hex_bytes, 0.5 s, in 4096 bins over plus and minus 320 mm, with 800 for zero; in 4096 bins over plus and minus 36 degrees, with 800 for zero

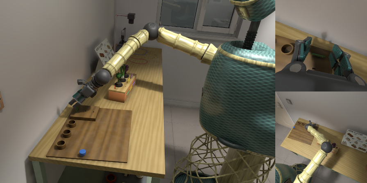R -317 638 1030, -70 72 0, 0 0 100, 67. Base. Camera 735, 4 47 88, 100 -8 0

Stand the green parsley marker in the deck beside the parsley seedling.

7C67FA83A80080080067E800800800
